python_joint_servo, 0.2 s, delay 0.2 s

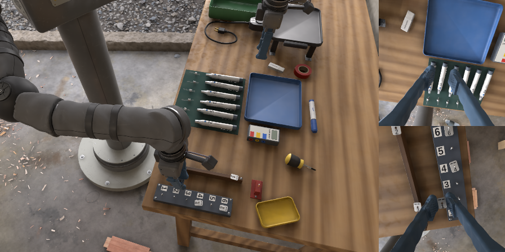R joints 73 17 -75 61 -142 101 -24, 678 -106 62, 10 6 -99, 57 -82 1, 15. L joints 79 54 -72 92 -140 124 30, 560 346 183, 0 1 -100, 59 -81 0, 27. Camera 925 -314 803, -41 39 -83, 67 74 1
right.servo_j([1.272, 0.294, -1.308, 1.058, -2.474, 1.769, -0.425])
right.gripper.move(0.015)
left.servo_j([1.381, 0.935, -1.254, 1.610, -2.437, 2.163, 0.520])
left.gripper.move(0.027)

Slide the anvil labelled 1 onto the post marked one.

right.servo_j([1.231, 0.432, -1.306, 1.165, -2.441, 1.742, -0.460])
right.gripper.move(0.011)
left.servo_j([1.382, 0.934, -1.255, 1.610, -2.438, 2.163, 0.519])
